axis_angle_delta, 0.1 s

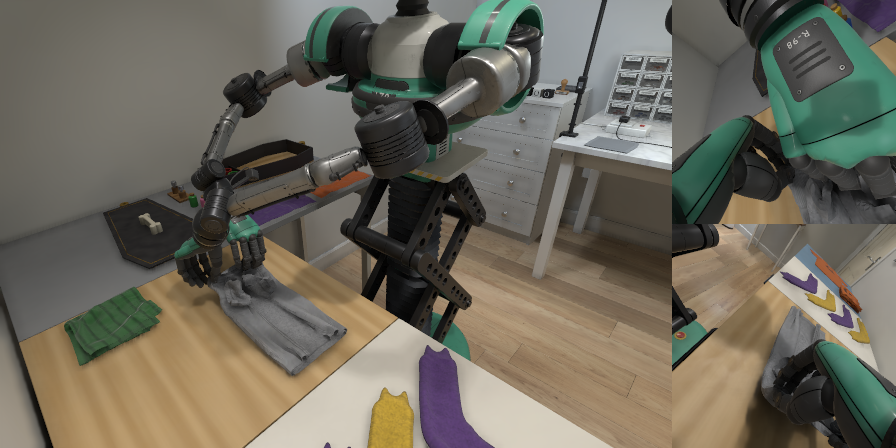R 404 -144 814, 0 7 -100, 2 100 7, 0, tips 15 41 123, 22 56 125, 5 56 125, -12 52 122, -28 54 110. L 507 -154 818, 0 4 -100, -18 98 4, 0, tips 16 -42 122, 21 -56 125, 5 -56 124, -12 -52 122, -28 -54 109. Base. Camera 771 537 1330, -59 -63 -50, -71 70 -5

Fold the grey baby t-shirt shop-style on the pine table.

right position: 0.0 0.9 1.9; rotation: -1.00 0.01 0.00 2.1; thumb: 0.2 1.2 -0.5; index: -0.1 -0.7 -0.2; middle: 0.0 -0.3 -0.1; ring: 0.0 0.0 0.0; little: 0.0 0.0 0.0
left position: 0.0 0.9 2.0; rotation: -0.99 -0.10 -0.01 2.1; thumb: 0.1 -1.0 -0.4; index: -0.1 0.8 -0.3; middle: -0.1 0.2 -0.1; ring: 0.0 0.0 0.0; little: 0.0 0.0 0.0
base: 0.0 0.0 0.0
